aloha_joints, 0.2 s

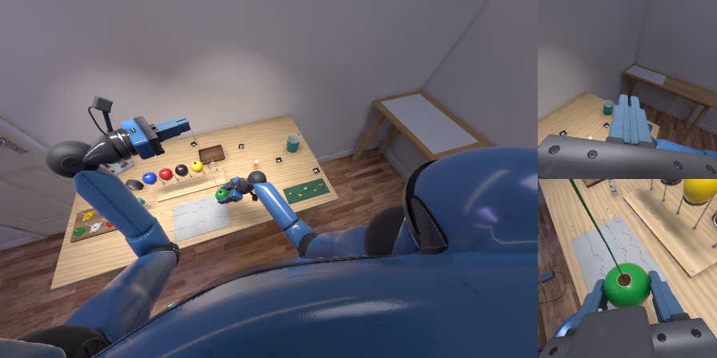R joints -18 6 91 39 -67 -56, 518 63 957, 28 70 -66, 93 -37 0, 59. L joints 10 26 130 74 -94 156, 514 74 1381, 38 -91 -17, -92 -39 0, 2. Torso joints 793. Base. Camera 95 -22 1704, 50 -17 -85, -32 -95 0
[0.174, 0.446, 2.272, 1.295, -1.639, 2.730, 0.03, -0.314, 0.110, 1.589, 0.680, -1.170, -0.984, 0.62, 0.793, 0.000, 0.000, 0.000]

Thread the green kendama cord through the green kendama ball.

[0.174, 0.445, 2.272, 1.295, -1.639, 2.730, 0.00, -0.314, 0.111, 1.633, 0.670, -1.204, -0.954, 0.52, 0.793, 0.000, 0.000, 0.000]
